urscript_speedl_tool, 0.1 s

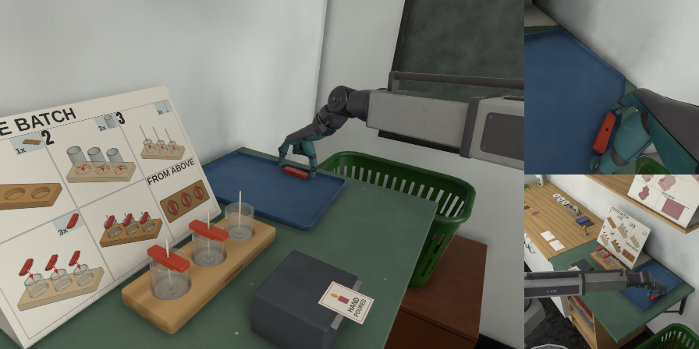R 113 398 881, 0 100 0, -79 0 62, 87, tips 15 -4 122, 24 98 121, 6 99 123, -8 32 78, -18 32 70. Camera 426, 2 43 90, 100 -5 0

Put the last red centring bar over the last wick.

speedl(in_tool([0.000, -0.001, 0.019, -0.04, 0.04, 0.00]), a=5)
rq_move(16)
set_thumb([0.000, 0.000, 0.000])
set_index([0.000, 0.000, 0.000])
set_middle([0.000, 0.000, 0.000])
set_ring([0.000, 0.000, 0.000])
set_little([0.000, 0.000, 0.000])
